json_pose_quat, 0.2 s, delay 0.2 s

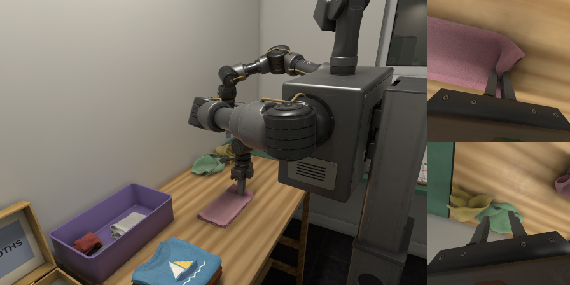R 615 -260 186, 0 0 -100, -65 76 0, 41. L 412 -71 24, 0 7 -100, 9 -99 -6, 10. Base. Camera -161 784 662, 59 -71 -37, -78 -63 -4
{"right": {"position": [0.615, -0.260, 0.186], "rotation": [0.000, -0.344, 0.939, 0.001], "gripper": 0.041}, "left": {"position": [0.412, -0.071, 0.024], "rotation": [0.033, -0.998, -0.045, -0.001], "gripper": 0.010}, "base": [0.000, 0.000, 0.000]}

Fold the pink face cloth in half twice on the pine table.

{"right": {"position": [0.615, -0.259, 0.186]}, "left": {"position": [0.410, -0.047, 0.056], "rotation": [0.000, -0.999, -0.045, -0.001], "gripper": 0.008}}
